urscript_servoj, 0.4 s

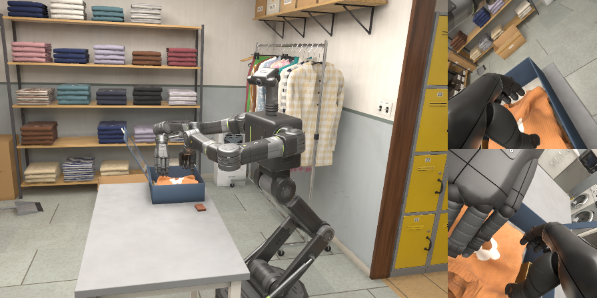R joints 70 50 -61 93 98 -72 -42, 500 -195 110, 4 -1 -100, 22 98 0, 70, tips 15 4 124, 21 89 126, 4 89 126, -12 90 122, -27 91 109. L joints 86 6 -85 91 92 -59 -16, 376 -161 118, 0 0 -100, 14 99 0, 70, tips 15 -4 124, 21 -89 125, 4 -89 125, -13 -90 122, -27 -92 108. Torso joints 273. Base. Camera 998 1548 713, -41 -87 -26, -91 42 4
servoj([1.2206, 0.8733, -1.0584, 1.6228, 1.7095, -1.2514, -0.7304]) # right
rq_move(68) # right
set_thumb([0.015, 0.004, 0.124]) # right
set_index([0.021, 0.089, 0.126]) # right
set_middle([0.004, 0.089, 0.126]) # right
set_ring([-0.012, 0.090, 0.122]) # right
set_little([-0.027, 0.091, 0.109]) # right
servoj([1.5034, 0.1119, -1.4772, 1.5902, 1.6144, -1.0277, -0.2867]) # left
rq_move(69) # left
set_thumb([0.015, -0.004, 0.124]) # left
set_index([0.021, -0.089, 0.125]) # left
set_middle([0.004, -0.089, 0.125]) # left
set_ring([-0.013, -0.090, 0.122]) # left
set_little([-0.027, -0.092, 0.108]) # left
set_torso([0.273])
set_base([0.000, 0.000, 0.0000])

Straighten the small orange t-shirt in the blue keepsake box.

servoj([1.1608, 0.8665, -1.1003, 1.6083, 1.6818, -1.1679, -0.7711]) # right
rq_move(69) # right
set_thumb([0.015, 0.005, 0.124]) # right
set_ring([-0.012, 0.089, 0.122]) # right
set_little([-0.027, 0.092, 0.108]) # right
servoj([1.4323, 0.0932, -1.5369, 1.5515, 1.5667, -0.9651, -0.3256]) # left
rq_move(68) # left
set_ring([-0.013, -0.089, 0.122]) # left
set_base([0.000, 0.000, -0.0002])
